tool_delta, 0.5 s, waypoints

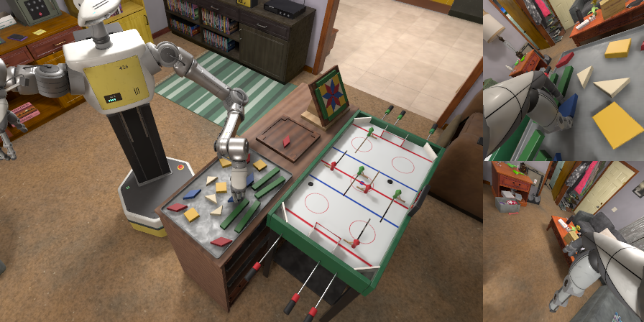R -734 692 650, 0 100 0, 5 0 -100, 104, tips 9 -10 133, 25 112 135, 7 113 135, -11 113 131. L -24 1094 699, 0 100 -2, -2 2 100, 18, tips 15 -27 134, 16 -74 135, 7 -47 71, -11 -44 63. Base. Camera 1129, 0 77 64, 100 0 0

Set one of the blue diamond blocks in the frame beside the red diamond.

R500500500 L477554430485501476485t500493499i501507499m500499499r500499499 B500500500
